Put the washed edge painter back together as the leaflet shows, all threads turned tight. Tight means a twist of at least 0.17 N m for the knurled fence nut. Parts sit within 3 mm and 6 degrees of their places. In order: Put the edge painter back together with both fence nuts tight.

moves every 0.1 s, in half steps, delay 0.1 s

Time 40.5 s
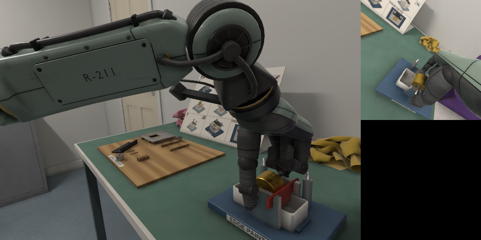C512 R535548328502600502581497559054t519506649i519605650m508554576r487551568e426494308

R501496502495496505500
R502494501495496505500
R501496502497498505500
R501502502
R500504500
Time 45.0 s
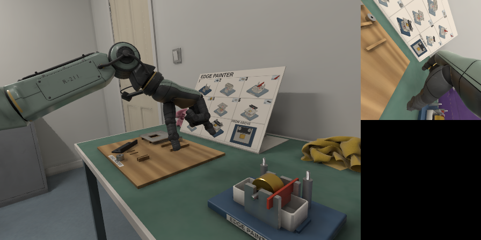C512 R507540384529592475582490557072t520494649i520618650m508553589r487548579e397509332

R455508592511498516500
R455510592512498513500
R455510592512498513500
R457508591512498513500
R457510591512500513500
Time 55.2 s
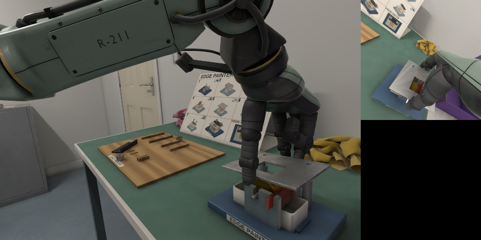C512 R537539330500600501581500558105t521496649i530621651m507620650r487552567e430491309

Rt499514502m500495500
hold
R502500499505498503500
R501502498512496507500
R501506498510498506500
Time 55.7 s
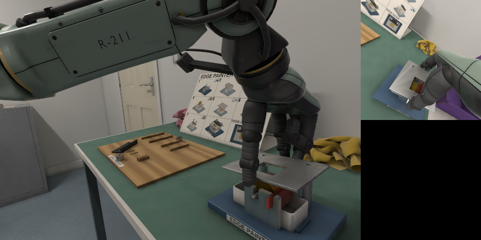C512 R537539330499600503581499559105t520496649i531620651m508620650r487552567e430491308

R499508498
R498508501
R498510501
R500510500
R500510500
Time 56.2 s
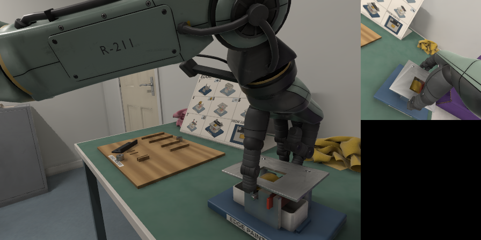C512 R537542330497600506581499559105t520496649i531621651m508620650r487552567e432489307

R500510500
R500510500
R500506500
hold
hold
Rt500507501i500496501m500497500
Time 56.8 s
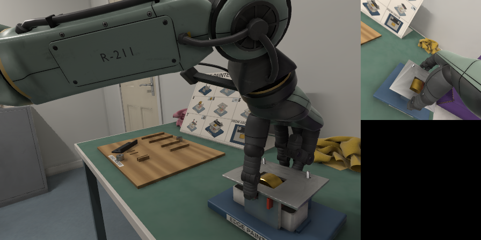C512 R537544330497600506581499559106t520496649i531621651m508620650r487552567e432489307

Rt500499500i500499500m500499500
Ri500501500m500501500
hold
Rt500500501i500501500m500501500
Rt500499500m500502500
Rt500496499m500504500r500500501
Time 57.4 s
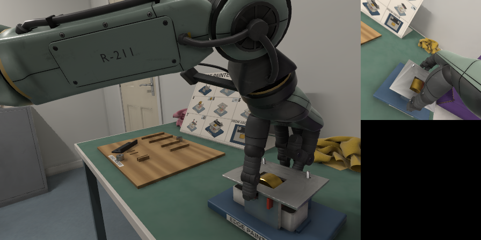C512 R537544330497600506581499559110t520493649i531623650m508622650r487552567e432489307

Rt500494499i500501500r500498505
Ri500502500r500497508
Rr500497508
Rr500499506
Rr500500504
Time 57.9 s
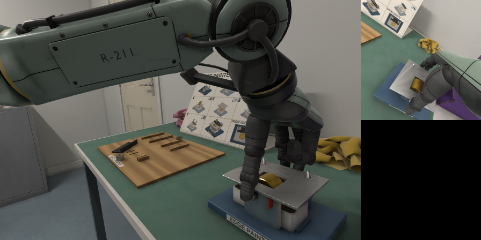C512 R537544330497600506581499559115t520487648i531624650m508626650r487548576e432489307

Ri500502499r500500503
hold
hold
hold
Ri500504499
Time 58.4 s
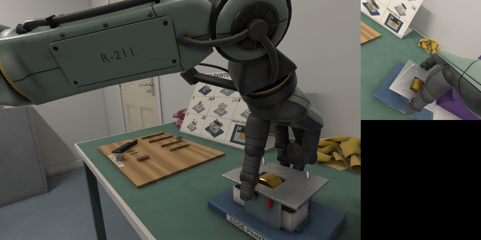C512 R537544330497600506581499559115t520487648i530622650m508626650r487548580e432489307

Ri500505498
Ri500505498
Ri500503499
hold
hold
Ri500501500
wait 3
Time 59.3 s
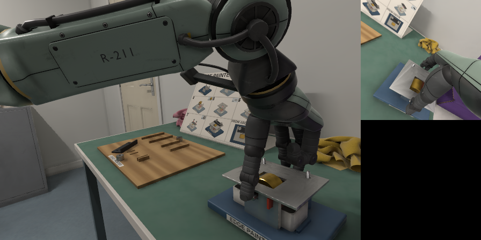C512 R537544330497600506581499559115t520487648i530625649m508626650r487548580e432489307

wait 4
R499490502500494500500t500508501i500494501m500497500
R498480507501488502500t500511501i500491501m500493500
R493472512499482502500t500513501i500489501m500490500
R487472518499476502500t499511500i500490500m500489500
R481472528499470504500t499511500i500490500m500489500
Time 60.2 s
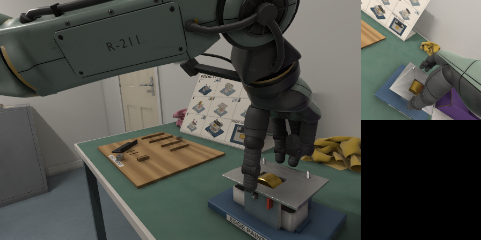C512 R536541331496600506575500566100t520498649i530616650m508619650r487548580e434487307

R473474537497468505500t500511500i500490500m500489500
R464478543497466505500t500511500i500490500m501489500
R459480547500464506500t500511500i500490500m501489500
R454484550500464506500t500510500i500490500m500489500
R448490552500466506500t500509500i500490500m500489500
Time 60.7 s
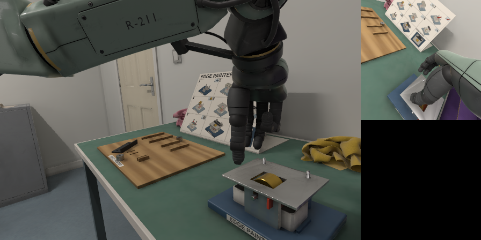C512 R528534342491600502551503586066t519515649i530600650m508601650r487548580e437484311

R444496558500466506500t500508500i500489500m500489500
R442498560502464506500t500509500i500489500m500489500
R438500561502464506500t500509500i500489500m500490500
R435502562502464506500t500510500i500494500m500489500
R433506563504466505500t500503500i500493500m500494500
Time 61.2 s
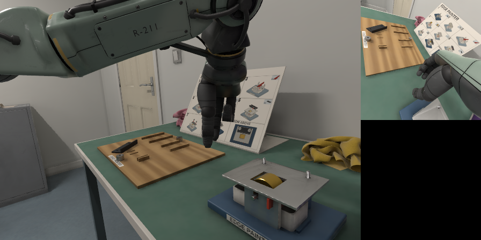C512 R513532357487599498519505598036t519529649i530583650m508584650r487548580e435486318

R431508565503466503500t500504500m500495500
R430508568503464503500t500502499i500497499m500498499
R430510568505464503500t501507498i500496498m500496498r500500498
R430512568504466501500t500502500i501500500m500499500r500500501
R430512568504466501500t500502500i500499500m500499500r500500499
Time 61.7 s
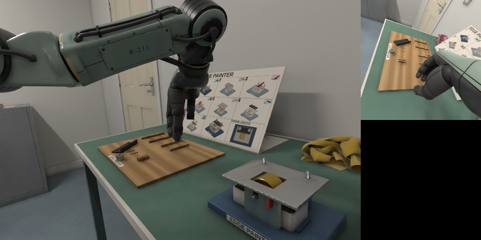C512 R494534376486599496485502599020t520536648i530575649m508576649r487548579e429490327

R429514566504464501500t500505499i500497500m500498500r500501498
R432514567506464500500t500499500i500501500m500501500r500500501
R434514567506466498500r500500501
R436516566505466496500
R437516564505466496500
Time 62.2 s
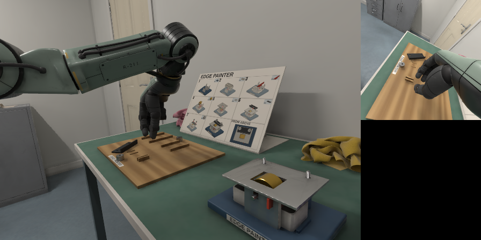C512 R475538395489599495453499588018t520538648i531575650m508575649r487548579e423492338

R439516563506466498500
R441516563505466496500
R447514561505466495500
R450514558505466495500
R453512555505466496500
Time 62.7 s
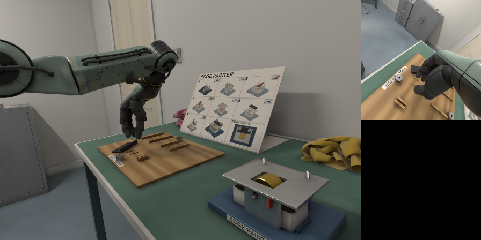C512 R459543412495600497426498568020t520537648i531576650m508576649r487549579e418491349

R460512549503466497500
R467510545503466495500
R476508534503470497500
R484504523503476497500
R493502512501484498500
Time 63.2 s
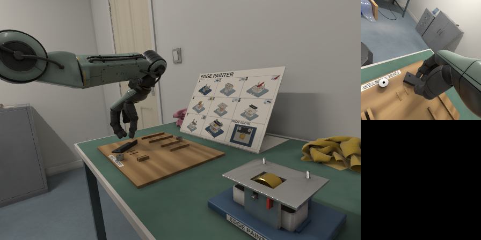C512 R449546426499600499409500541020t520537648i531576650m508576649r487549579e417484361

R497500505502488499500
hold
R500500500
hold
hold
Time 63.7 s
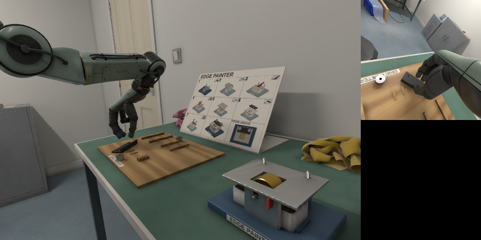C512 R448547428500600500405500531020t520537648i531576650m508576649r487549579e417482364

R500512500
R500526500
R500534500
R500534500
R500528500
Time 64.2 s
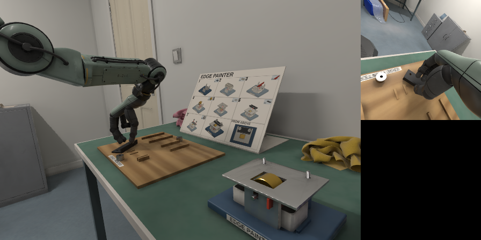C512 R448552428500600500405500532020t520537648i531576650m508576649r487549579e418481364

R500518500
R502508499
R502502499
hold
hold
Rt500502500i500497500m500497500
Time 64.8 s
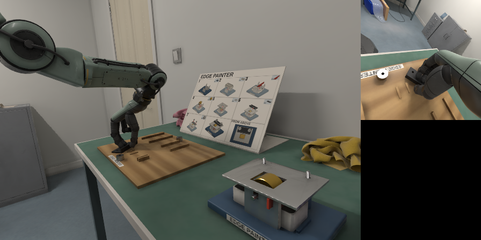C512 R448556427500600500405500532020t520537648i531576650m508576649r487549579e418480365

Rt500504500i500495500m500496500
Rm500496500
Rt500503500i500495500m500496500
Rt500503500i500495500m500496500
Ri500495500m500496500
Rt500503500i500495500m500495500
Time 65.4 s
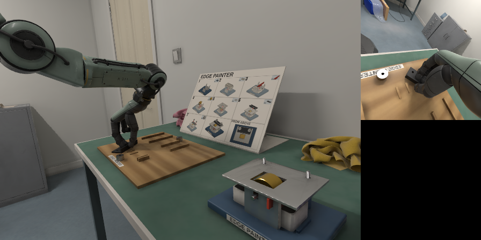C512 R448556428500600500405500532010t520541648i531570650m508570650r487549579e418480365

Rt500503500i500495500m500495500
Rt499503500i500495500m500495500
Rt500501499i499498499m500499499
R500502500t501508497i499497498m499497498r500500498
Rt502515495i498494497m499495497r500500496
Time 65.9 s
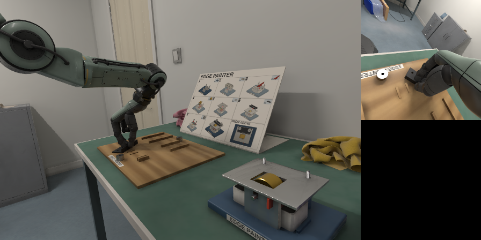C512 R448556427500600500405500532002t520543649i531564650m508565650r487549579e418480365

Rt502517494i498493497m499494497
Rr500500497
Ri498492497m500493497r500500497
Rt502515495r500500497
Ri499492497r500500497
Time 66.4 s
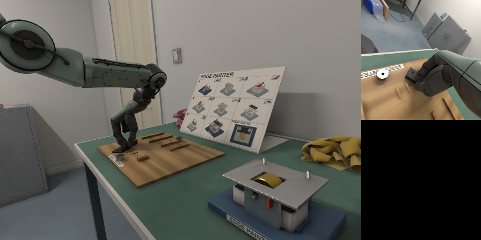C512 R448556427500600500405500532000t520545648i530564650m508565649r487549574e418480365

R500490500r500501497
R500472500
R502464499500506500500r500501497
R505466496500516500500
R510466491501526502500
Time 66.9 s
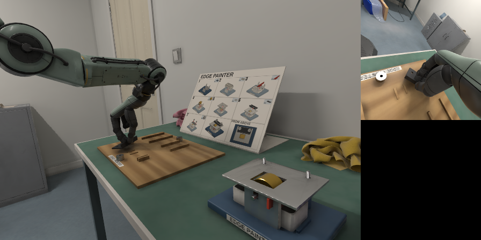C512 R448551428501600500406500533000t520545648i531564650m509565649r487550570e417482363

R517462487501534502500m499493496r500502499
R526462480500536500500
R530462475502536499500
R534464472502536501500
R539466468502536501500
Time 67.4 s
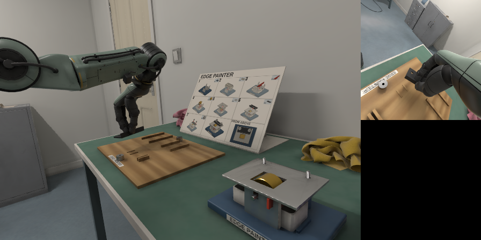C512 R454541423501600501420500560000t520545648i531564650m508564649r487552568e415490354

R543468463502536499500
R547470460502536499500
R548470455502536501500
R549472453502536501500
R552474450502536499500
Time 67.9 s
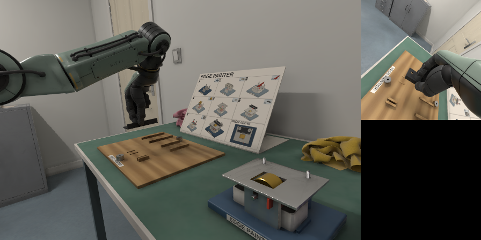C512 R466531413501600503446498584000t520545648i531564650m508564649r487552568e415495344

R556474447502536499500
R557476444502534501500
R558480442502536501500
R562480439502536499500
R563480436500536500500
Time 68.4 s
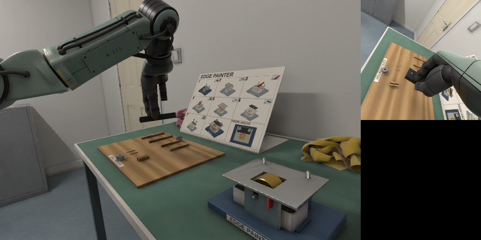C512 R481525397501600506478495598000t520545648i531564650m508564649r487552568e418497334

R562480434500536500500
R564480434502536499500
R566482431502536499500
R567482429500536500500
R567482429500536500500
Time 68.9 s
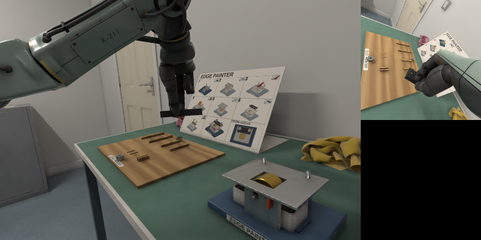C512 R499519379503600507513493599000t520545648i531564650m508564649r487552568e421497325

R569482428500536500500
R569484426500536500500
R568484425500536500500
R568484425500536500500
R569484426499536498500
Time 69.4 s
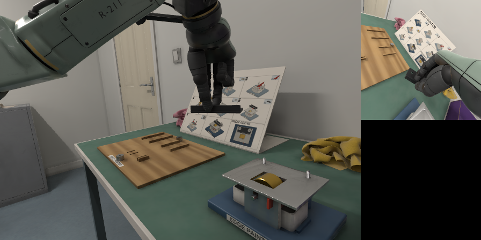C512 R518515358503600506546493588000t520545648i531564650m508564649r487552568e428493317

R565484430499536498500
R562484433499536498500
R552488442499534498500
R538490458499528498500
R522494475498522499500
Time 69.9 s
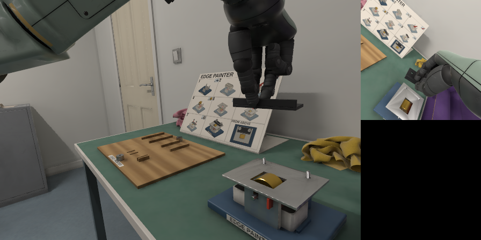C512 R535511338505600506573492567000t520545648i531564650m508564649r487552568e433488310

R511496488498516499500
R505498496499508498500
hold
hold
hold
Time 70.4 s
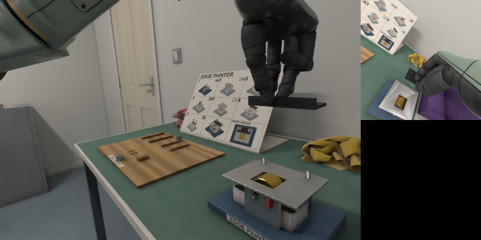C512 R539510334506600504581492558000t520545648i531564650m508564649r487552568e434487310

R498502501
R498514501e500516500
R500530500500502500500e500532500
R500544500e500542500
R500552500e498544501
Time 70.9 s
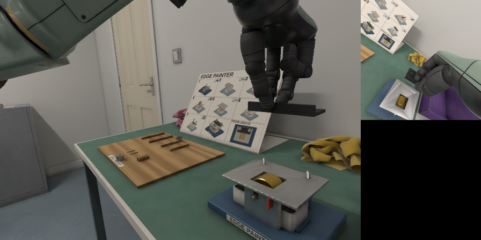C512 R539514334506600504582492557000t520545648i531564650m508564649r487552568e433491310

R500548500e498542501
R500540500e500540500
R498536501e502540499
R498540501e500540500
R500538500e500538500
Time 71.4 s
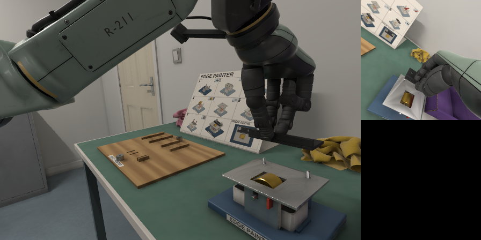C512 R539526334506600504582492557000t520545648i531564650m508564649r487552568e433503310

R500536500e502538499
R500528500e504536499
R500516500e504526501
hold
hold
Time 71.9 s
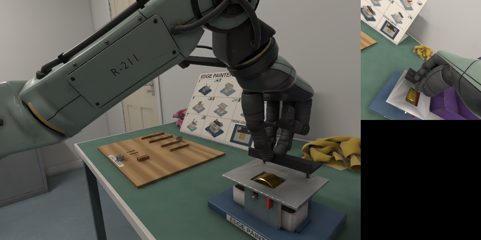C512 R539535334506600504582492557000t520545648i531564650m508564649r487552568e433512310

hold
hold
hold
R500502500
R498504501498502501500
R498506501
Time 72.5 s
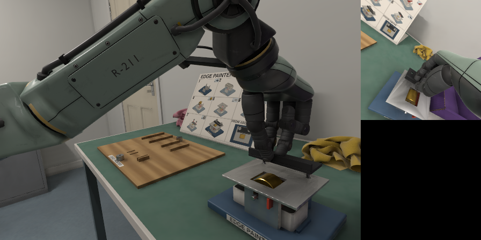C512 R539535334506600504582492557000t520545648i531564650m508564649r487552568e434512310

R500508500
R500510500
R500512500
R500512500
R498510501
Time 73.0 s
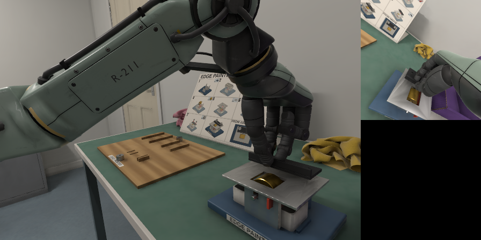C512 R539537334506600503582493556000t520545648i531564650m508564649r487552568e433513310

R498510501
R500510500
hold
hold
Rt502513496i498494498m499494497
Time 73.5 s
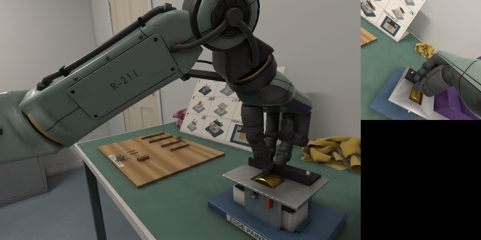C512 R539540334506600503582493557000t520545648i531564650m508565649r487552568e432514310

Rt501505499i499497499m500497499
Rt500499500i501500500m500501500
Ri500501500
Rt500499500
Ri500501500m500501500
Rt500498500i500502500m500502500
Rt500494500i500509500m500508500r500499502
Rt500492500i501511500r500498506
Rt500492500i500508500r500499506
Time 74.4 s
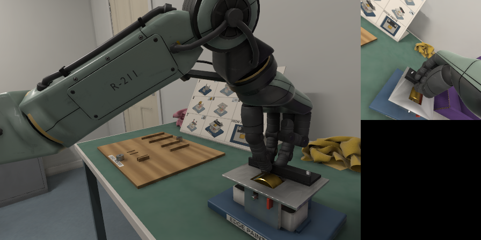C512 R539540334506600503582493557011t520540648i531570650m508571649r487551569e432514310

Rt500493500i500502500r500499507
Rt500495501r500499506
Rr500498505
Rt499498501
hold
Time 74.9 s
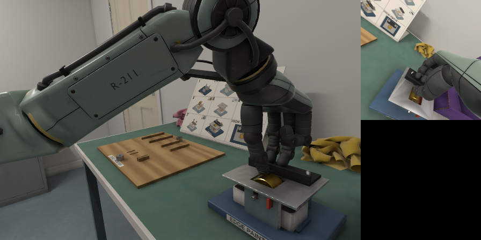C512 R539540334506600503582493557021t520534648i531575650m508574649r487548579e432514310

Rt499499501
R500498500
R500492500t499500501
R500492500
Rt500503499
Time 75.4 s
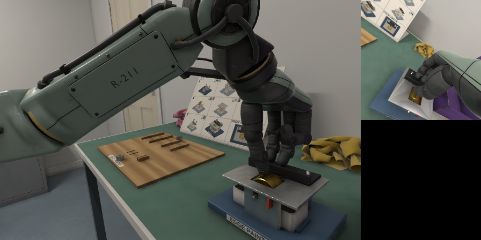C512 R539539334506600503582493556022t519533649i531575650m508574649r487548579e432514310

Rt501504499
Rt501504499
hold
Rt500498501i500505502m499498499
Rt500484503i498520504m498486487
Rt500467502i497535502m498477465
Rt500459499i493539498m500484453
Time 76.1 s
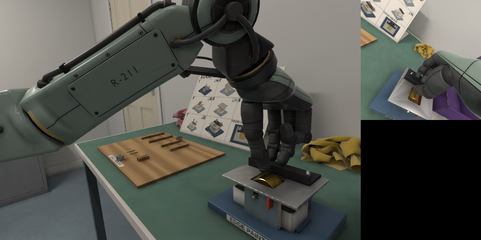C512 R539538334506600503582493556023t519533650i531582652m507569646r487548579e432514310

Rt501469497i491530495m501494458
Rt500479497i493516496
Ri495506498m501499491
Rm500500496
Rt500501500i499499500m500500498
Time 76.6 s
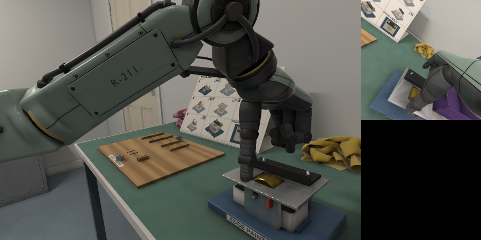C512 R539538334506600503582493556081t519488648i521625649m508552592r487548579e432514310

hold
hold
hold
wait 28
R491492513500504500500t500507501i500492501
R480484531500508500500t500510501i500489501
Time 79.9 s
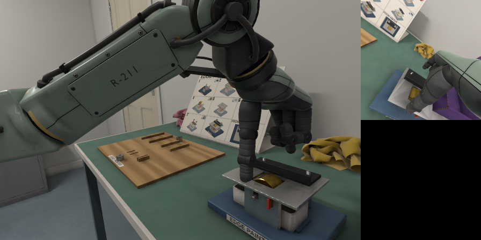C512 R539538334506600503582493557080t520489648i520623649m508553590r487548579e432514310

R468482549498512501500t500512501i500487501
R462480565496514499500t500511500i500489500
R456478579496518499500t500511500i500490500
R455478590496520501500t500511500i500490500
R456484594496520501500t500511500i500490500
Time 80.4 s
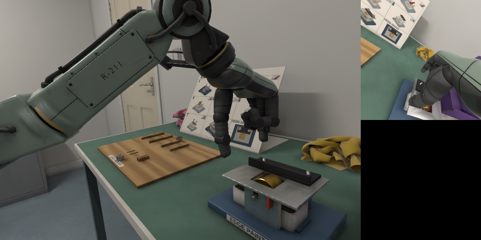C512 R530533349507600501589493546054t520505649i520605650m508553590r487548580e426519319

R459486597496522501500t500510500i500489500
R459492599496522501500t500509500i500489500
R462496600496522499500t500509500i500489500
R466500601498522499500t500509500i500495500
R469506602500522500500t500503500i500496500
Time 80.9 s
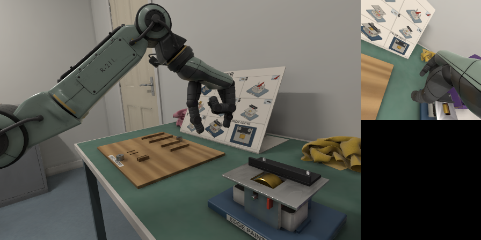C512 R519530376507600496596495526031t520521649i520589650m508552590r487548580e420520336

R468512600501522502500t500503500
R470514600501524502500i500497500
R472520599500524500500t501508499i501492499m500500498r500501498
R472522597502522499500t500502500i500499500m501500500r500501500
R469526596502522501500m500500501r500500501
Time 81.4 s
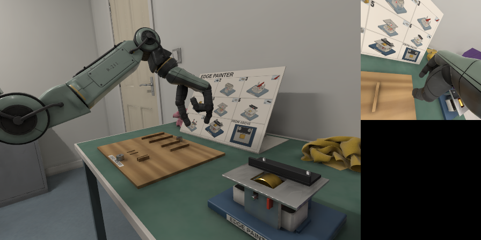C512 R511534404505600495600496503021t520527649i520583650m508552589r487548579e417514354

R469530594505522503500m500500501
R464534593505522503500
R463534589505522503500
R465530574505518503500
R468524557504514501500
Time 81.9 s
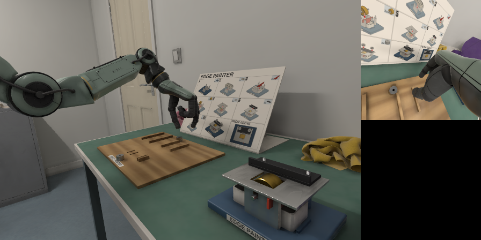C512 R502543430501600497598498481021t520528649i520584650m508552590r487548580e414503370

R474516541504510501500
R481510528
R491506513
R497502505
hold
